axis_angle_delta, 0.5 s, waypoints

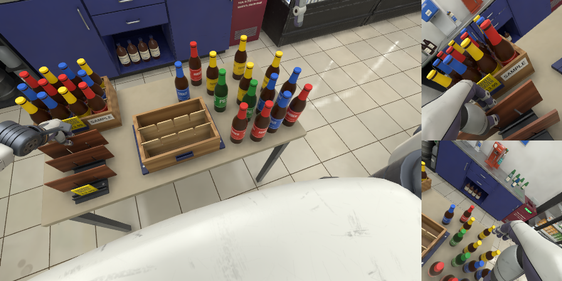R 489 -330 522, 0 0 -100, 100 0 0, 96, tips 15 -12 123, 21 106 124, 4 106 125, -13 107 122, -28 104 102. L 613 333 131, 0 1 -100, -100 0 0, 0, tips 15 -39 124, 23 -54 125, 5 -53 125, -10 -40 59, -21 -40 54. Base. Head -20 61. Camera 113 -23 746, 46 -17 -87, -35 -94 0

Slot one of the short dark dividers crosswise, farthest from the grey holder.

right position: -0.1 0.0 0.0
left position: -0.5 -3.6 9.0; rotation: -0.11 0.00 -0.99 6.9; gripper: 0.0; thumb: 0.2 -1.5 -0.5; index: -0.1 0.7 -0.3; middle: 0.0 0.8 -0.4; ring: -0.1 -0.2 -0.2; little: 0.0 -0.1 -0.1
base: 0.0 0.0 0.0
